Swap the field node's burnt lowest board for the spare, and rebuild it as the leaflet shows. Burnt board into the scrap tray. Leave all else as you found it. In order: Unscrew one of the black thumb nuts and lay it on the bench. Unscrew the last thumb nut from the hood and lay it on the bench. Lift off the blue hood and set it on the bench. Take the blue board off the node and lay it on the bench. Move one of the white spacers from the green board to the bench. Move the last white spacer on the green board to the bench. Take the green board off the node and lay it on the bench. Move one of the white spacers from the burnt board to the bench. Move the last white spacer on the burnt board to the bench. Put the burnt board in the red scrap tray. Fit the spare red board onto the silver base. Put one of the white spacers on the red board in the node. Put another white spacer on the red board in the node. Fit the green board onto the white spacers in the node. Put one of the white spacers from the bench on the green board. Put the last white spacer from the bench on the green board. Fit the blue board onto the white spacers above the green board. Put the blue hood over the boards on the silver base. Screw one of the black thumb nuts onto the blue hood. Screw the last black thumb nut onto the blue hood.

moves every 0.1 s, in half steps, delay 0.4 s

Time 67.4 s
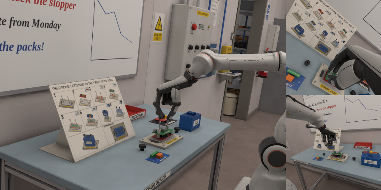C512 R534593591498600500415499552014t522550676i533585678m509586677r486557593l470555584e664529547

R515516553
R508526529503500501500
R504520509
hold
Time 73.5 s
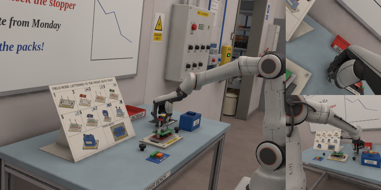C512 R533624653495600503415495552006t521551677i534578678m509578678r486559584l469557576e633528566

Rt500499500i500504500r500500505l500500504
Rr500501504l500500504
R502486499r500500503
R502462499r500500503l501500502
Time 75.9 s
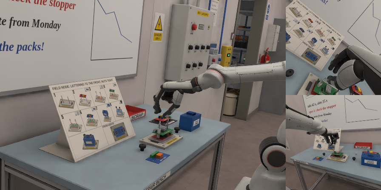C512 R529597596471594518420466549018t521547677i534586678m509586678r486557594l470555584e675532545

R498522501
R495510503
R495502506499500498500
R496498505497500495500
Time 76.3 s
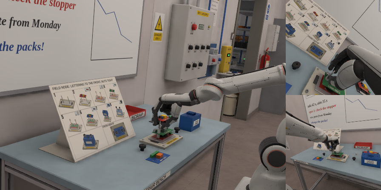C512 R529610596472594518420467549018t521547677i534586678m509586678r486557594l470555584e671531546

R496496505496500491500
R496494508491500484500
R493492507487500477500
R492492506485500474500
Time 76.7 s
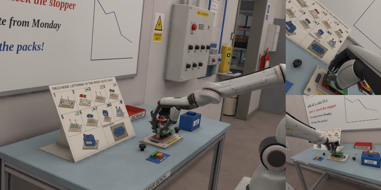C512 R528612596472595517419468550018t521547677i534586678m509586678r486557594l470555584e669530546

R492492506484500477500t501502499
R495494503488500482500
R497496502493500490500t501503499
hold
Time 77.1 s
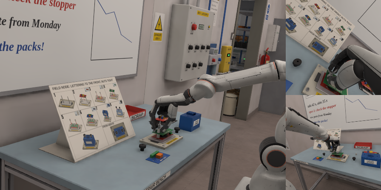C512 R527611597486599509416483551019t521546677i534586678m509586678r486557594l470555584e661528548

Rt500504500
R501498502500500500500
hold
hold
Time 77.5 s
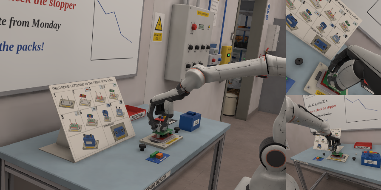C512 R527610597497600501415497552019t521545677i534586678m509586678r486557594l470555584e655527549

Rt501505499
Rt500504499i500494500m500496500
Rt500503499
Ri500494499m500495500
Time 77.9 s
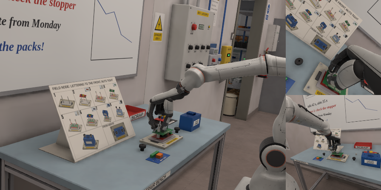C512 R527610597497600501415497552019t521546677i534586678m509586678r486557594l470555584e655527549

Ri500494499m500495500
Ri500495500m500495500
Rm500495500
Ri500497500m500495500
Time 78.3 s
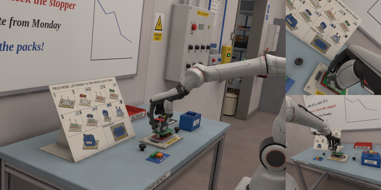C512 R527610597497600501415497552015t521546677i534581678m509582678r486557594l470555584e655527549

Rt500506499i500499500m500500499
Rt500508498i499499499m500501499r500500496l500501497
Rl501500496
Rr500500496l501501496
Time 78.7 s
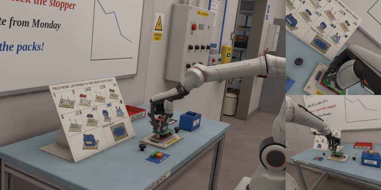C512 R527610597497600501415497552009t521545677i534575678m509576678r486557594l470555584e655527549

Rr500500496l501501496
R500494500r500500496
R503490498r500501496l500501497
R504478499
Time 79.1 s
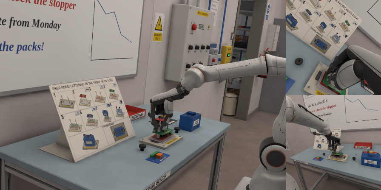C512 R527610597497600501415497552007t521547677i533574677m509576677r486557590l470556581e655527549

R503464501t501506499i500499500m500499500r499502498
R501454502t501505499
R500452500i500498499
R500454500i499497499m500498500r500501499
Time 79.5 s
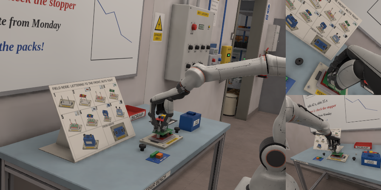C512 R527609596497600501415497552005t521549676i533575677m509576677r486558585l470557577e656527549

R501454502
R497460495
R490470485
R478492469
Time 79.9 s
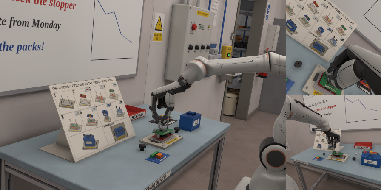C512 R527600596497600501415497552004t521550676i533575677m509576677r486559584l470557576e658527549

R466516451
R457538437
R452546431501500502500
R452548426
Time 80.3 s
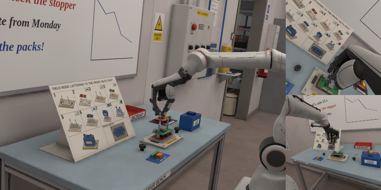C512 R526592594497600501415497552004t521550676i533575678m509575678r486559584l470557576e657527550

R451548425
R449548426499498503500
R450550428
R455552434
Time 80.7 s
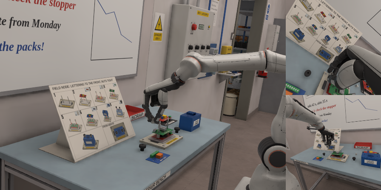C512 R516600580497600503415496553004t521550676i533575678m509575678r486559584l470557576e649526553

R463554446
R476552461
R488546479
R497532495
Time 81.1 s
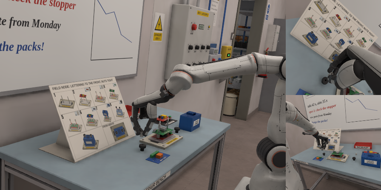C512 R504612564497600503415496552004t521550676i533575678m509575678r486559584l470557576e637526553

R501522502
R502510503499500503500
R504502502
hold
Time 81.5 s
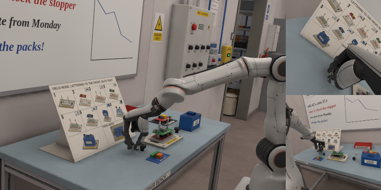C512 R499623556497600503415496552004t521550676i533575678m509575678r486559584l470557576e630527552

hold
Rt501503499
Rt500501500i500499500m500499500
Rt500499500i500501500m500501500
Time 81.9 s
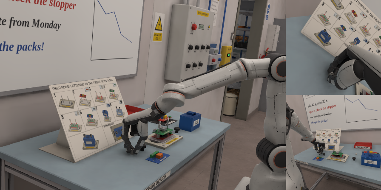C512 R499625556496600503415495552004t521550676i533575678m509575678r486559584l470557576e630527552

Rt500499500i500502500m500502500
Rt500498500i500502500m500503500
Rt500497500i500503500m500503500
Rt500494500i500507500m500507500r500499502l500500501
Rt501490500i500514500m500514500r500499503l500498503
Rt501486500i500518500m500518500r500501505l500498506
Rt501484500i500519500m500519500r500501505l501499506
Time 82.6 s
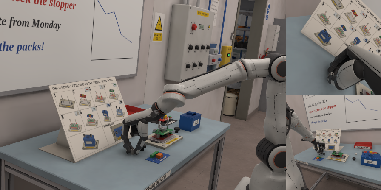C512 R499625557496600503415495552009t520547676i533577678m509578678r486559584l470557576e630527552

Ri500514500m500513500r500500503
Rt500495500r500499502l501500502
Rr500499502
Rl500500501
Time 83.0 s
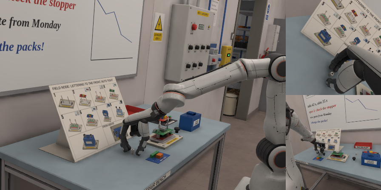C512 R499625557496600503415495552044t521532677i533597678m509598677r486559589l469555582e630527552

R501494502r500499502
R501476502
R504454502t500501500
R510440510r500500501
R515440521
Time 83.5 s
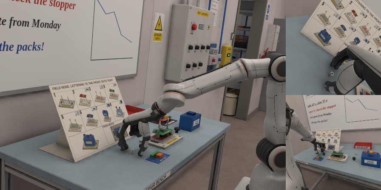C512 R499625557496600503415495552056t521527676i533605678m509604678r486558592l470555584e630527552

R529446543499500498500
R546450563
R554454575499500498500
R555456576
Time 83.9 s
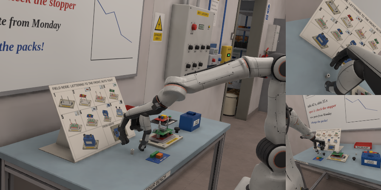C512 R500615558495600503415495552055t521528677i533605678m509604678r486557593l470555584e635527553

R556456578499502496500
R555458576
R556462581499500496500
R557470580
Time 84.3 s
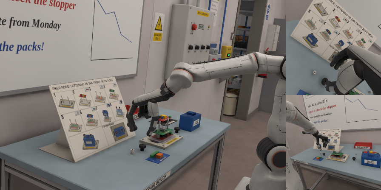C512 R510605572496600502415496552055t521528677i533605678m509604678r486558594l470555584e647526553

R559484583
R556502578501502497500
R542528561
R528552541501500497500
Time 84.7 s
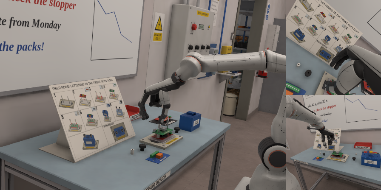C512 R522596588498600500415498552055t521528677i533605678m509604678r486558594l470555584e655527550

R515562521
R508562509
R504556502
R503544501
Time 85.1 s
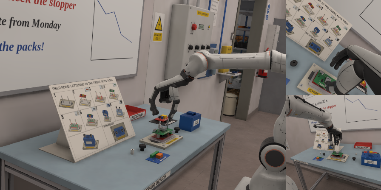C512 R532599603499600500415499552055t521528676i533605678m509604678r486558594l470556584e657527547

R503524501
hold
hold
R500500500
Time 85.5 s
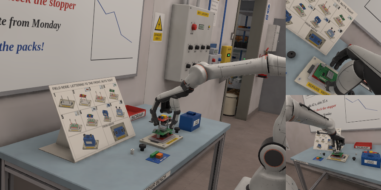C512 R534612605500600500415500552055t521528677i533605678m509604678r486558594l470556584e655527548

R500500500t501509500i497497500m498497501
Rt499507501i499497501
Rt501513499i500493499m498493498
Rt501514498i501493499m498493498
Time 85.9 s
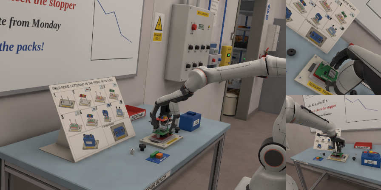C512 R534614605500600500415500552055t521528677i533605678m509604678r486558594l470556584e655527548

Rt502514498i500493499m498493498
Rt501513498i500493499m499493498
Rt500513498m499493498
Rt499514497i500493498m499493498
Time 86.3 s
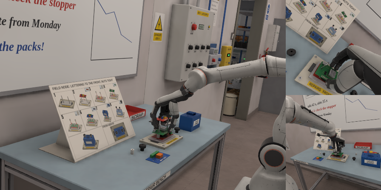C512 R534614605500600500415500552039t522539676i532599678m507600677r486558594l470556584e655527548

hold
hold
R503494501
R503486501
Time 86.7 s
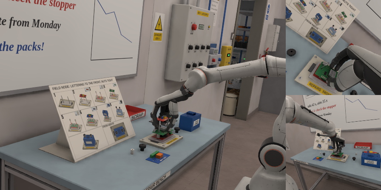C512 R534614605500600500415500552036t522541677i533596677m505600678r486558594l470556584e655527548

R503468501
R503452501
R503444501
R501446502
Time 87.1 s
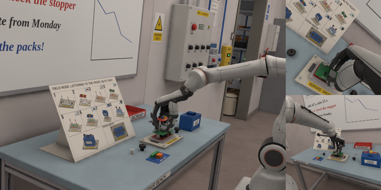C512 R534613605500600500415500552036t521541677i533596677m504600678r486558594l470556584e656527548

R501446502
R501450502
R501468502
hold
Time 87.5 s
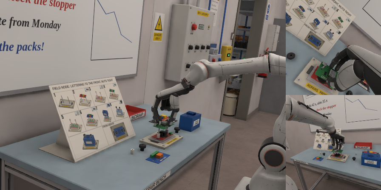C512 R534603605499600500415499552036t521541677i533597677m504600678r486558594l470556584e657527547

R502500499
hold
hold
hold
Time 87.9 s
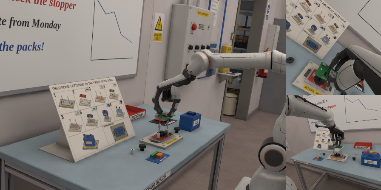C512 R534595605499600500415499552036t520541677i533596677m504600678r486558594l470556584e658527547

R500492500
R499486498
R493480486
R481478469
R466490448
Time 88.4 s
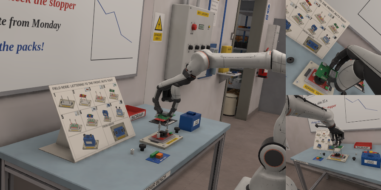C512 R534595605500600500415500552036t520541677i533596677m504600678r486558594l470556584e658527547

R456508429499500498500
R449518419
R448520417
R449526416498500501500
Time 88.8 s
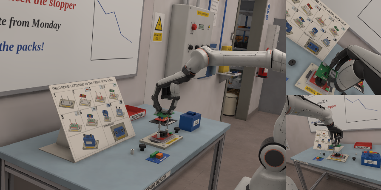C512 R531591600499600500415499552036t520541677i533596677m504600678r486558594l470555584e657527548

R451532418
R450536420
R452538424
R451540422
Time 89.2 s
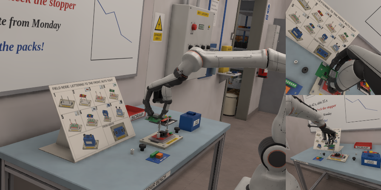C512 R520595583501600500415500553036t520541677i533596677m504600678r486558594l470556584e651526552

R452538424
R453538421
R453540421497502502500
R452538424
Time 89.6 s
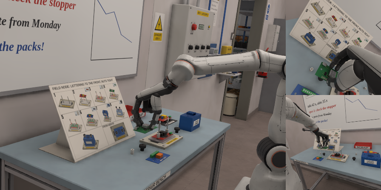C512 R509604565501600500415501553036t520541677i533596677m504600678r486558594l470556584e640526553

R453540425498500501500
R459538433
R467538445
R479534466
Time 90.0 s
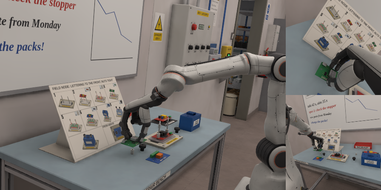C512 R497612547501600500416501554036t520541677i533596677m504600678r486558594l470556584e626528550

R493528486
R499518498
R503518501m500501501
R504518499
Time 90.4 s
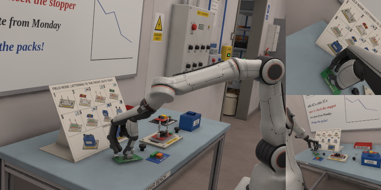C512 R489621533501600500416501554016t521555674i532590676m504593676r486558594l470556584e615531546

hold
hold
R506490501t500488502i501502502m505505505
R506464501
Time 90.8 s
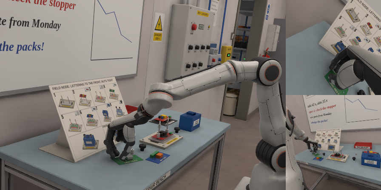C512 R487623533499600500416499554014t521555674i532590676m504590673r486558594l470556584e614531545

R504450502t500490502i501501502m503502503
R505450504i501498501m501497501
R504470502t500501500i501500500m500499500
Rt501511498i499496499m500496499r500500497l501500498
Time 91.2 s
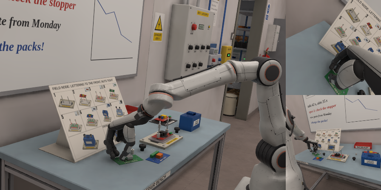C512 R488622532500600500416500554022t521549675i533592677m507593676r486558594l470556584e615531545

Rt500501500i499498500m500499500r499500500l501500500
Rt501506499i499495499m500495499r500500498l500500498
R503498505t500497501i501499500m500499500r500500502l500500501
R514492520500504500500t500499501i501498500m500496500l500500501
